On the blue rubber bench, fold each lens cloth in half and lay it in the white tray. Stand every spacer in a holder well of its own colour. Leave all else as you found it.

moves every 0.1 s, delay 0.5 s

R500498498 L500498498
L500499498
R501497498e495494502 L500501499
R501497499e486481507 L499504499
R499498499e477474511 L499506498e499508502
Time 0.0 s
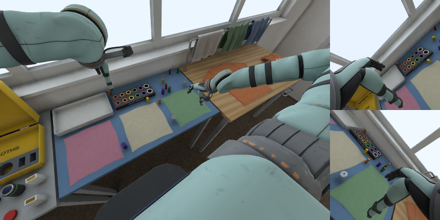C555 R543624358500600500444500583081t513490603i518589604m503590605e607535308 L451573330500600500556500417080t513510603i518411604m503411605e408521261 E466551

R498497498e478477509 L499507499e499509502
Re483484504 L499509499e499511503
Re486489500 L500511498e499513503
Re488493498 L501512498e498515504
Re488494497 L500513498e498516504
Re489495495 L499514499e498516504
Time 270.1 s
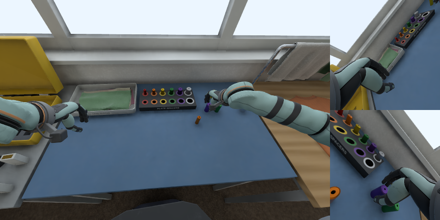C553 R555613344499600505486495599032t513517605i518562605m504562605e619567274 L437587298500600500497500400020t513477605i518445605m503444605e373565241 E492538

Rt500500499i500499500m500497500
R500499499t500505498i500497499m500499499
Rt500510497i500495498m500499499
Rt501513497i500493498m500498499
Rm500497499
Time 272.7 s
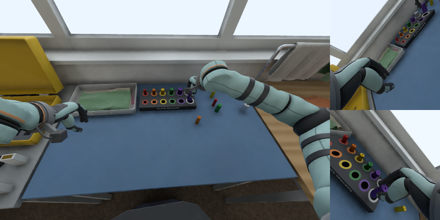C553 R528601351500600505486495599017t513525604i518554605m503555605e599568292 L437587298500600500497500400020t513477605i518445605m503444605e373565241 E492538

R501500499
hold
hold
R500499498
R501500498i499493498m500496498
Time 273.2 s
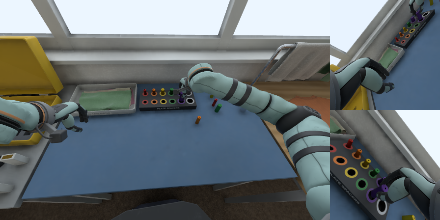C553 R523605352499600505486495599017t513525604i518554605m503555605e593572294 L437587298500600500497500400020t513477605i518445605m503444605e373565241 E492538

R501503498
R500505498
R500506499
R501507499
R501506499
R500504499
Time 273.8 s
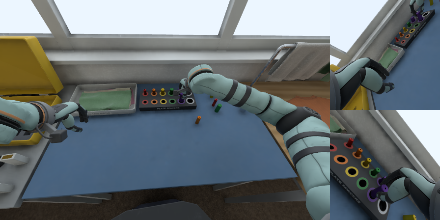C553 R523606352499600505486495599017t513525604i518554605m503555605e594572294 L437587298500600500497500400020t513477605i518445605m503444605e373565241 E492538

R500503499
R500502499
hold
hold
hold
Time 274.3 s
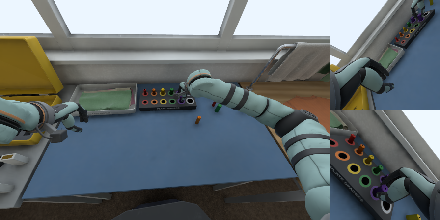C553 R523610352499600505486495599017t513525604i518554605m503555605e594574293 L437587298500600500497500400020t513477605i518445605m503444605e373565241 E492538

Rt500505499i500496499m500498499
Rt500501500i500499500m500499500
Rt500499500i500501500m500501500
Rt500499500i500502500m500502500
Rt500498500i500503500m500503500
Rt500497500i500503500m500503500
Rt500494500i500505500m500505500
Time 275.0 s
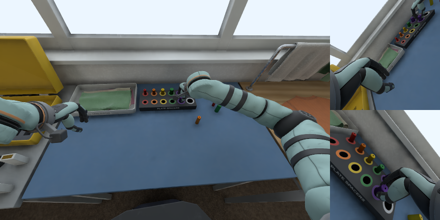C553 R523611352499600505486495599017t513525604i518554605m503555605e593575293 L437587298500600500497500400020t513477605i518445605m503444605e373565241 E492538

hold
hold
hold
hold
hold
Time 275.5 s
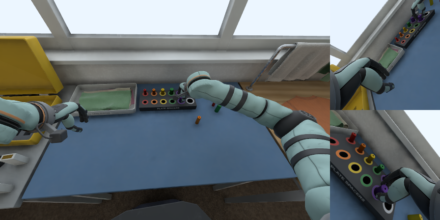C553 R523611352499600505486495599024t513522605i518558606m503558605e594575293 L437587298500600500497500400020t513477605i518445605m503444605e373565241 E492538

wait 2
R500496499t500499500i500501500m500501500
R500493499
R501489499
R501487499t500499500
R501485499
R502483498500499500500
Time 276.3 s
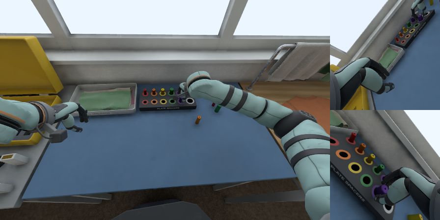C553 R523611352499600505486495599032t513517605i518561605m503562605e593575293 L437587298500600500497500400020t513477605i518445605m503444605e373565241 E492538

R508484497500495500500
R514486496500489500500
R521492495500485500500e524490487
R524497494500483500500
R525499494500483500500
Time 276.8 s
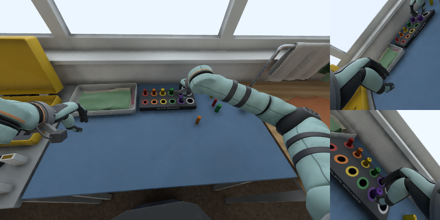C553 R523604352499600505485495599034t513516605i518562606m503562605e594571294 L437587298500600500497500400020t513477605i518445605m503444605e373565241 E492538

R525499494500483501500
R524498494500482500500
R524498494500482500500
R525499494499483500500
R525499495500483500500
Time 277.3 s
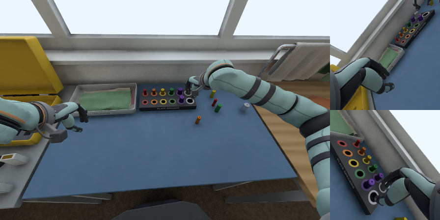C553 R534601350498600505459495591034t513516605i518562605m503562605e607566287 L437587298500600500497500400020t513477605i518445605m503444605e373566241 E492538

R524499495500483500500
R524499494500482500500
R524498494500482500500
R525498494500482499500
R524499494500482499500
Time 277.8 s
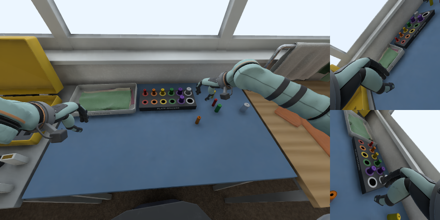C553 R547601347496600504431494572034t513516605i518562605m503562605e617562277 L437587298500600500497500400020t513477605i518445605m503444605e373566241 E492538

R523500494500484500500
R519503494500488500500
R515507495500493500500
R509512497
R503514499
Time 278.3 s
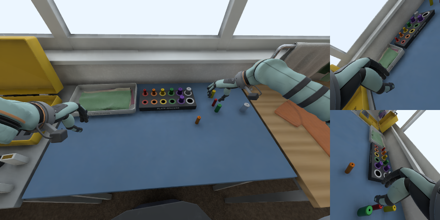C553 R561601344495600502411495545034t513516605i518562605m503562605e621561272 L437587298500600500497500400020t513477605i518445605m503444605e372566241 E492538

R500513499
R500512499
R500510499
R499508498
R499506498
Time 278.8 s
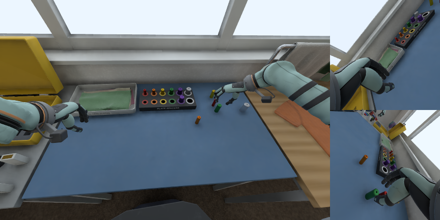C553 R568607343494600502406494534034t513516605i518562605m503562605e622564270 L437587298500600500497500400020t513477605i518445605m503444605e372566242 E492538

R500504499
hold
R500500499
hold
hold
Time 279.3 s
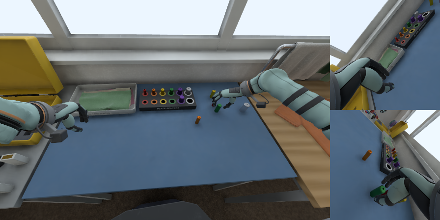C553 R568613343494600502406494534034t513516605i518562605m503562605e621567269 L437587298500600500497500400020t513477605i518445605m503444605e372566241 E492538

Rt500503500i500497500m500498500
Rt500506500i500494500m500495500
hold
Rt500505500i500494500m500495500
Rt500505500i500494500m500495500
Rt500504500i500494500m500495500
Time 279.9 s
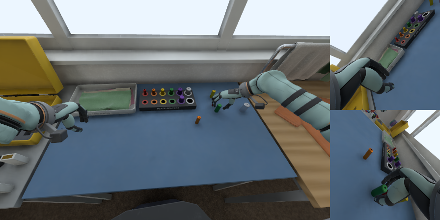C553 R568614343495600502406494534033t513516605i518562605m503562605e621568269 L437587298500600500497500400020t513477605i518445605m503444605e372566241 E492538

Rt500504500i500494500m500495500
Rt500499500i500499500m500495500
Rm500495500
Rm500495500
Rt500506499i500495499m501500500
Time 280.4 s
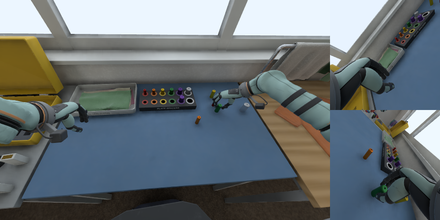C553 R568614343495600502406494534018t513524605i518553606m503554605e621568269 L437587298500600500497500400020t513477605i518445605m503444605e372566241 E492538

Rt501511497i499492498m501500499
Rt500510498i500494498m500501499
Rt501509498i499494498m500499499
Rt501509498i500493498m500498499
hold
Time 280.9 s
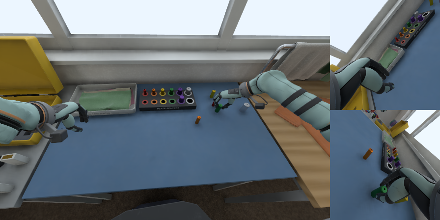C553 R568614343495600502406494534016t513522605i518552606m503549606e621568269 L437587298500600500497500400020t513477605i518445605m503444605e372566241 E492538

hold
R500495499
R500491499
R500487499
R500484499
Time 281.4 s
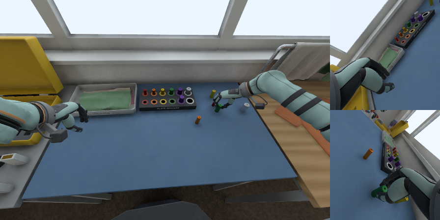C553 R568614343495600502406494534014t512525605i518551606m503551605e621568269 L437587298500600500497500400020t513477605i518445605m503444605e372566241 E492538

R499481499
R499478499
R499475499
R496474500500501500500
R487479501500507500500
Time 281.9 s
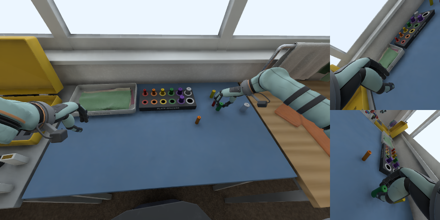C553 R568609343495600502406494534014t512525605i519551606m503551605e622565269 L437587298500600500497500400020t513477605i518445605m503444605e372566241 E492538

R477486502500513500500
R472493503500516500500
R471497504500518500500t503509498m500497499
R470498504501518500500t503510497i499492497
R469498503501518501500t503511497i499491497
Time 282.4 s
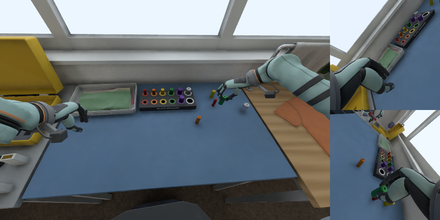C553 R565598343495600502408495539014t512525605i519551606m503551605e622559271 L437587298500600500497500400020t513477605i518445605m503444605e372566241 E492538

R470498503500518501500t502512497
R470498504500518500500
R470498504500518500500
R470498503500518500500
R470498503501519500500
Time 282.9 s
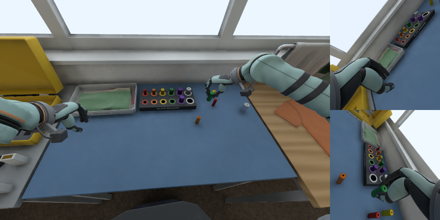C553 R549596346496600504426495567014t513525605i519551606m503550605e619558276 L437587298500600500497500400020t513477605i518445605m503444605e373565241 E492538

R470498504501519500500
R471498504500518501500
R471498503500518501500
R473498503500517500500
R475499503500514500500
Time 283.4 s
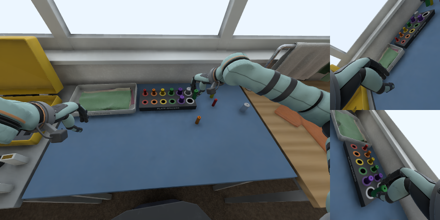C553 R533596348498600505453495588013t513525605i519551606m503550605e608561287 L437587298500600500497500400020t513477605i518445605m503444605e373565241 E492538

R478501502500508500500
R483505501500503500500t501508498i499493498m500498499
R490509500
R495512500
R499512499
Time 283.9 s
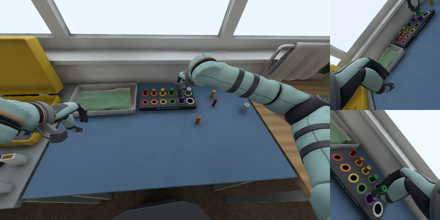C553 R517596351499600505483495598013t513525605i519551606m503550605e591563298 L437587298500600500497500400020t513477605i518445605m503444605e373565241 E492538

R501510499501500500500
R501508499
R500506499
R500502499
hold
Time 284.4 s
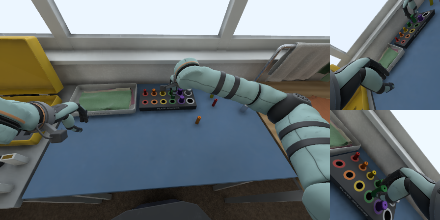C553 R512602352500600505486495599014t513525605i519551606m503550605e585566300 L437587298500600500497500400020t513477605i518445605m503444605e373565241 E492538

hold
hold
R501499498
R501501497
R501503498
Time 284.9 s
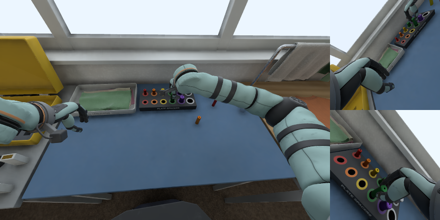C553 R511605352500600505486494599014t513525605i518551606m503550605e585568299 L437587298500600500497500400020t513477605i518445605m503444605e373565241 E492538

R500505499
R500506499
R501507499
R501506499
R501504499
R501503499
hold
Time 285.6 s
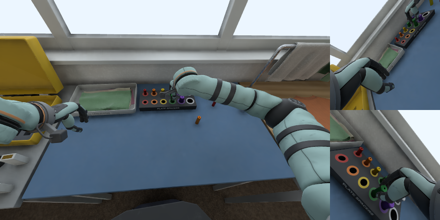C553 R511608351500600505486494599014t513525605i518551606m503550605e585570299 L437587298500600500497500400020t513477605i518445605m503444605e373565241 E492538

R500500499
hold
hold
hold
Rt500504499i499496499m500499500
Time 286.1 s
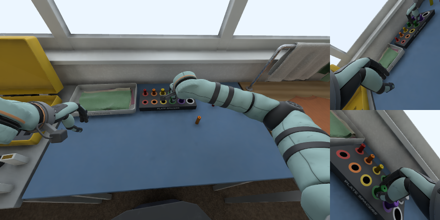C553 R512611351500600505486495599014t513525605i518551606m503550605e586571298 L437587298500600500497500400020t513477605i518445605m503444605e373565241 E492538

Rt500501500i500499500m500499500
Rt500499500i500501500m500501500
R501498499t500498500i500502500m500502500
Rt500498500i500502500m500503500
Rt500497500i500503500m500503500
Rt500494500i500509500m500508500
Rt500496500i500507499
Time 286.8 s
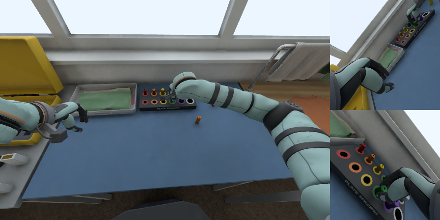C553 R512611351500600505486494599015t513524605i518552606m503551605e585572298 L437587298500600500497500400020t513477605i518445605m503444605e373565241 E492538

hold
Ri499501499
hold
hold
hold
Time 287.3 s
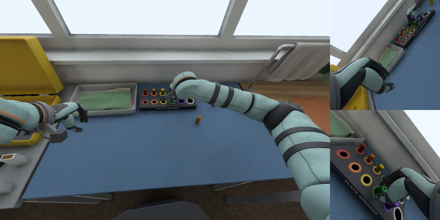C553 R512611351500600505486494599026t513519605i518558606m503557605e585572298 L437587298500600500497500400020t513477605i518445605m503444605e373565241 E492538

hold
R500492499t500502500i500499500m500499500
R501485499
R502478499
R506475499
R521481499
R537489500
